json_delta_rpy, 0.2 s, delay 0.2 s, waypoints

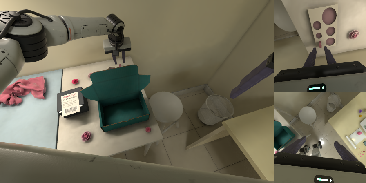R 313 -276 319, 13 -6 -99, -42 -91 0, 128. L 684 184 81, 28 10 -95, -33 94 0, 36. Base. Head 7 55. Camera 142 9 568, 57 7 -82, 13 -99 0

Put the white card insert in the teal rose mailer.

{"right": {"position": {"x": -1.1, "y": -0.5, "z": 0.1}, "rotation": {"roll": 0.7, "pitch": 0.2, "yaw": 0.0}}, "left": {"position": {"x": -0.1, "y": 0.6, "z": -13.3}, "rotation": {"roll": 0.0, "pitch": -0.2, "yaw": 0.0}}, "head": {"pan": -0.3, "tilt": -0.1}}
